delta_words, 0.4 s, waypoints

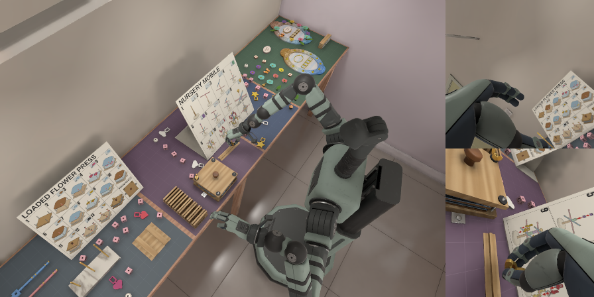R 107 1326 874, 0 100 0, -100 0 -5, 8, tips 14 27 105, 19 48 105, 5 48 105, -8 35 50. L 34 1022 346, -66 71 26, 66 71 -26, 63, tips 12 -1 105, 20 -77 105, 5 -77 106, -8 -34 55. Base. Camera 1407, 4 84 54, 100 -4 0

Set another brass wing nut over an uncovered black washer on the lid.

R left 74 up 8 near 69 cw 7 close 8t499506498i500499500m500496498r500500500 L right 0 tipaway 0 open 1t500500500i500500500m500500500r500500500 B500500500
